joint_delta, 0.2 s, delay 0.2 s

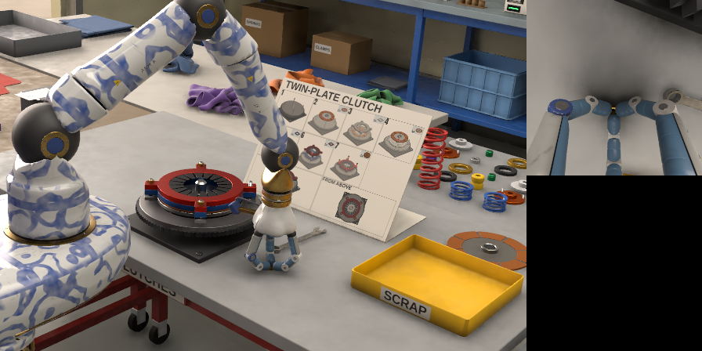R joints 20 48 -6 107 10 26 -20, 466 -179 1, -1 1 -100, 97 -23 -1, 8, tips 0 -13 131, 9 6 132, -11 6 132. Torso joints 593. Base. Camera -721 -1141 822, 71 60 -37, 66 -75 6

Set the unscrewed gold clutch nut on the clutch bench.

R500500500500500500500502t500498500i502500500m498500500 B500500500
